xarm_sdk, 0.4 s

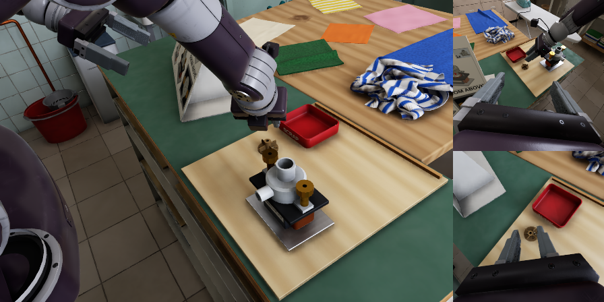R 546 -82 984, 46 39 -80, 62 -79 -2, 36. L 389 103 1147, 54 -63 -56, -80 -60 -8, 94. Base. Camera 166 -499 1393, 42 64 -65, 76 -63 -14
right.set_servo_cartesian([546.2, -82.4, 983.9, -178.4, -37.0, 37.2])
right.set_gripper_position(322)
left.set_servo_cartesian([388.9, 103.1, 1147.3, -171.4, -55.7, -60.2])
left.set_gripper_position(850)
base.move(0.0, 0.0, 0.0)

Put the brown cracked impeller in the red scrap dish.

right.set_servo_cartesian([550.9, -76.7, 959.6, -179.2, -40.0, 38.3])
left.set_servo_cartesian([389.2, 103.0, 1147.1, -171.3, -55.7, -60.3])
base.move(0.1, 0.0, 0.0)
